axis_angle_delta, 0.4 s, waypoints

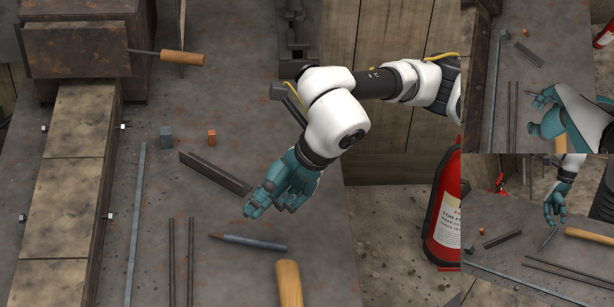R 458 -299 119, 68 45 -58, -14 -69 -71, 32, tips 15 23 124, 24 69 126, 6 70 125, -10 40 66, -22 39 60. Camera 484 537 1048, 1 -72 -69, -100 1 -2

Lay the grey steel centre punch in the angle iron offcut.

position: -1.4 -1.2 -2.3; rotation: 0.50 0.24 -0.83 31.6; gripper: 2.9; thumb: 0.0 0.2 -0.1; index: 0.0 0.0 -0.1; middle: 0.1 -0.1 -0.1; ring: 0.0 0.0 0.0; little: 0.1 0.0 0.0
